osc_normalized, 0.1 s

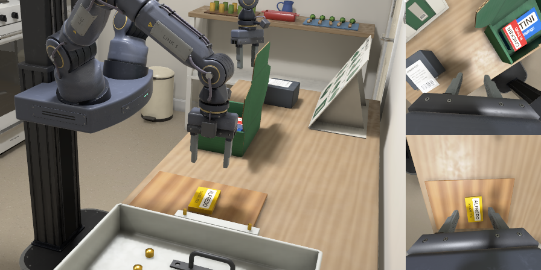R 540 -377 110, 0 1 -100, 100 5 0, 69. L 475 264 179, 10 -11 -99, -65 -76 2, 50. Base. Camera 824 -1417 644, -26 88 -40, 95 31 6

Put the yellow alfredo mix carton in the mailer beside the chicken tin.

[0.005, -0.029, -0.025, 0.000, 0.000, 0.000, -0.25, -0.001, -0.004, 0.002, 0.000, 0.000, 0.000, 0.09, 0.000, 0.000, 0.000]
